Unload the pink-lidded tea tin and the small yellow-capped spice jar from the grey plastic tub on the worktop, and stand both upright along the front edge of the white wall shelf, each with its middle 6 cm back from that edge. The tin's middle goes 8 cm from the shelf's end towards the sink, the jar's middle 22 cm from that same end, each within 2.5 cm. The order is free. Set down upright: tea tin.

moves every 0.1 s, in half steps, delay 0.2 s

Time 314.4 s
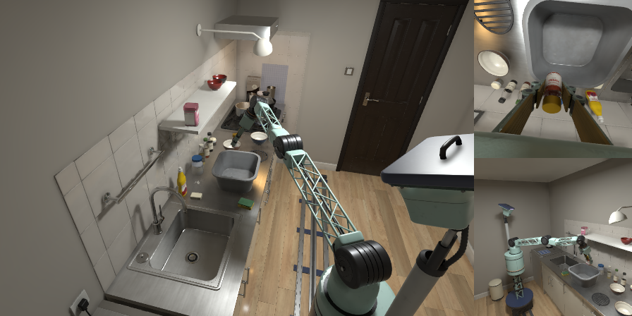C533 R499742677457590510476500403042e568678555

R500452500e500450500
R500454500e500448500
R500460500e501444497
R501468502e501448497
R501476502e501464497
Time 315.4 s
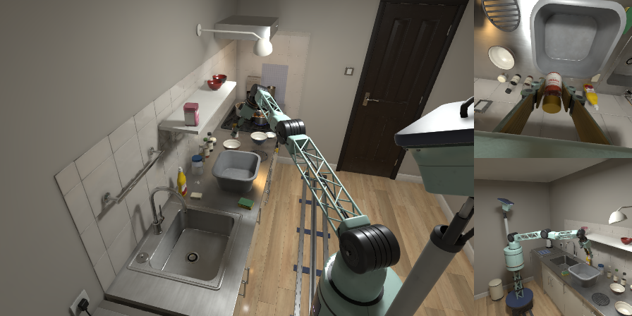C533 R499726677457590510476500403042e568660555

hold
B500492500
B500480500
B500470500
B500471500
B500483500
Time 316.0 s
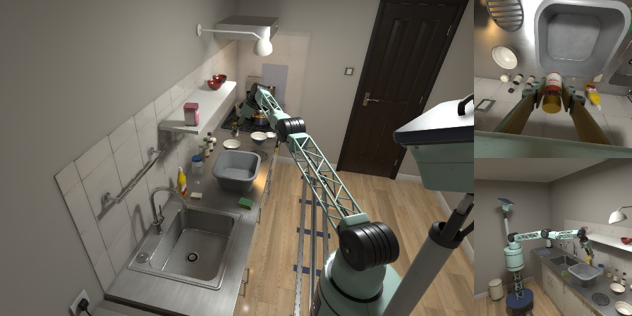C533 R501726684457590511476500403042e570659561

hold
hold
hold
hold
hold
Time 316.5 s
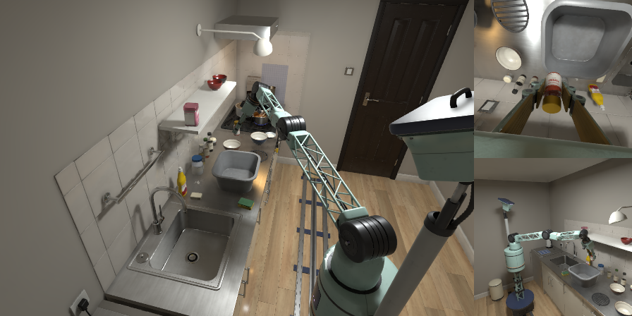C533 R501725688457590510476500403042e571660566

hold
R497482497
R493464492
R490446487
R489438485e491492497
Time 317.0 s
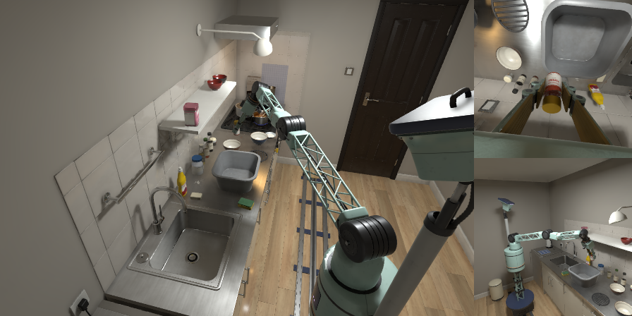C533 R501722687457589510476500403042e570659565

R486432483e489514499
R485422478e489516499
R482408468e490492495
R480400462e490464488
R480400462
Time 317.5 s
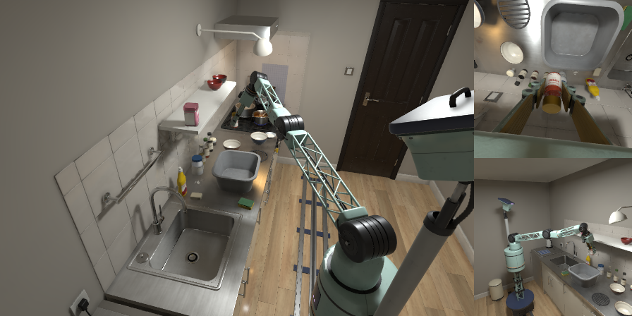C533 R497703683457590511475501403042e567658564

R479404460
R479402458
R472406458
R467410454
R466410450
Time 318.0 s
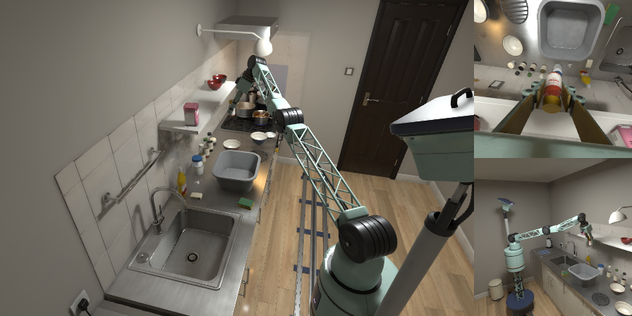C533 R491678674457590511476500403042e564645560

R460414452
R442432449500498500500
R429448447
R417466448
R411484450
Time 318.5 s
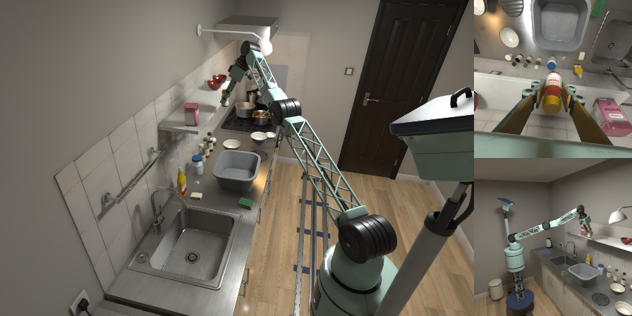C533 R478658661457590511476500403042e556632553

R406498454
R403512459
R409526463
R421534476
R437546492
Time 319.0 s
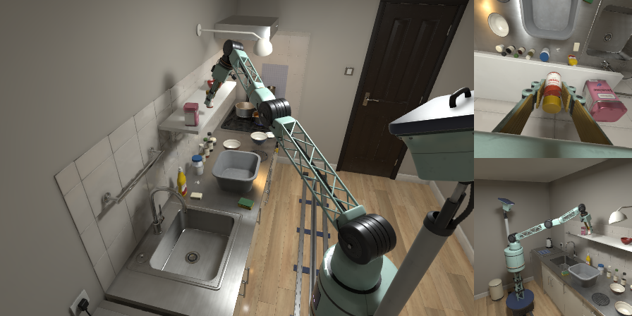C533 R455659649458590510477500403042e542631546

R460546498
R480526504
R488520508
hold
hold
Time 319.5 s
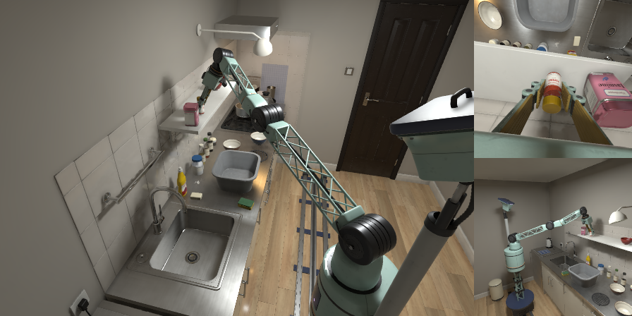C533 R444669648457590510477500403042e536637545

hold
hold
R502498499500500500535
hold
hold
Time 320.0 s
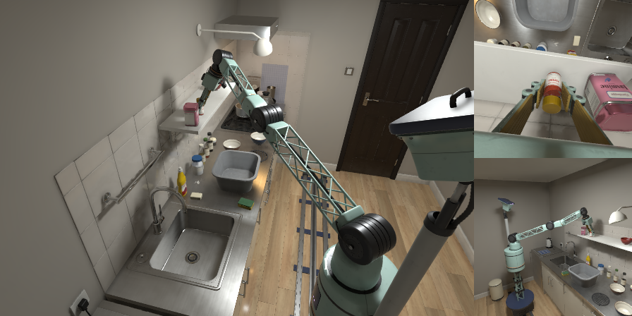C533 R444669648457590510477500403042e536638545

R500500500
hold
hold
R502498499
R510482499
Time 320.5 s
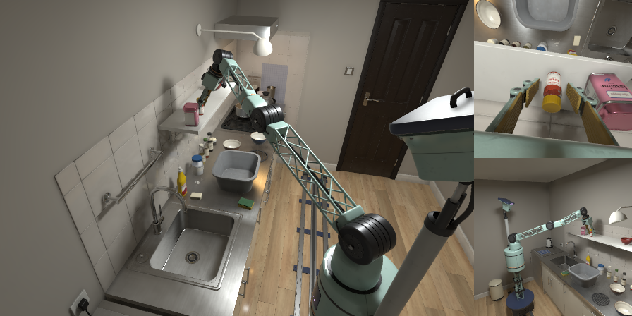C533 R444669648457590510477500403077e536638545

R520464498
R536442493
R545426490
R551416488
R558412484
